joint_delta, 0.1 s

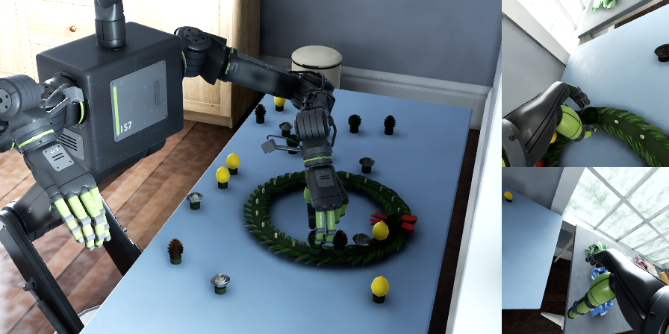R joints 76 89 -38 115 -91 91 -154, 382 -411 1076, 0 0 -100, 100 0 0, 96, tips 15 -12 123, 21 106 124, 4 106 125, -13 107 122, -28 104 102. L joints 65 38 -65 104 58 -68 26, 519 90 854, 0 0 -100, -82 58 0, 42, tips 15 -18 125, 23 -75 125, 6 -75 124, -10 -41 58, -22 -40 53. Torso joints 336. Base. Camera 1235 -1046 1775, -54 68 -50, 78 63 2

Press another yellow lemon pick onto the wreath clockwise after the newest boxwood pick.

R499501499500500499500500 L530490513494521469504500t500500500i500499500m500500501r500500504l500500503 B500500500
